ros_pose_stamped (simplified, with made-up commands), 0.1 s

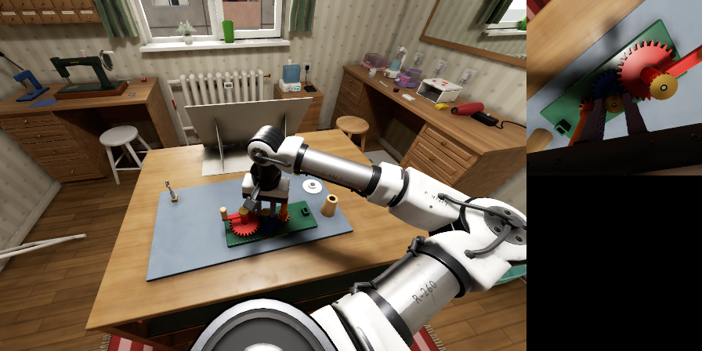R 582 -7 80, 0 0 -100, 17 99 0, 26. Base. Head 0 44. Camera 252 0 540, 72 0 -70, 0 -100 0
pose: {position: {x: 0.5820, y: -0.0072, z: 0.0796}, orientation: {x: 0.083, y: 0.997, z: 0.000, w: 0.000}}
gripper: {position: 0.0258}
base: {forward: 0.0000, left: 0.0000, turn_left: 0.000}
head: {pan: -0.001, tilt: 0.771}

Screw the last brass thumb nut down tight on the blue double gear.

pose: {position: {x: 0.5820, y: -0.0072, z: 0.0806}, orientation: {x: 0.305, y: 0.952, z: 0.000, w: 0.000}}
gripper: {position: 0.0000}
base: {forward: 0.0001, left: 0.0000, turn_left: 0.000}
